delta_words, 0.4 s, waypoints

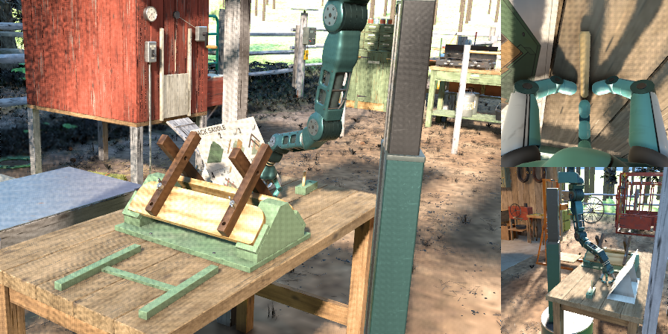R 70 657 2081, 0 100 0, 73 0 -68, 27, tips 0 -22 137, 19 11 137, -19 11 136. Base. Camera 641, 1 25 97, 100 -4 0

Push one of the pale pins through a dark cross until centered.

R down 3 near 1 tipaway 0 close 7t500504500i496498500m504498500 B500500500
